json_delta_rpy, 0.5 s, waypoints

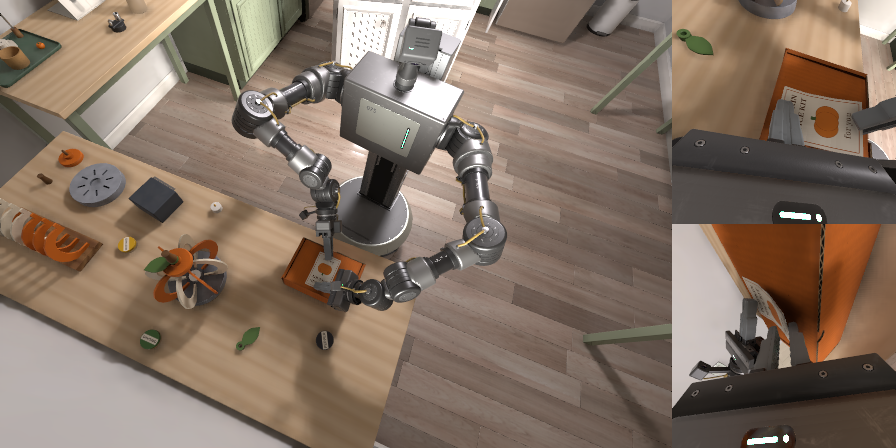R 587 51 104, 67 48 -57, -62 -7 -79, 14. L 687 74 96, 16 -78 -61, -98 -19 -1, 0. Base. Camera 879 199 1017, -40 -18 -90, -51 86 5

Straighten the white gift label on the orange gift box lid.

{"right": {"position": {"x": -29.6, "y": -26.4, "z": 15.2}, "rotation": {"roll": -0.1, "pitch": 0.0, "yaw": 10.9}}, "left": {"position": {"x": -2.1, "y": 0.7, "z": -4.1}, "rotation": {"roll": 0.4, "pitch": 0.3, "yaw": 0.1}}}
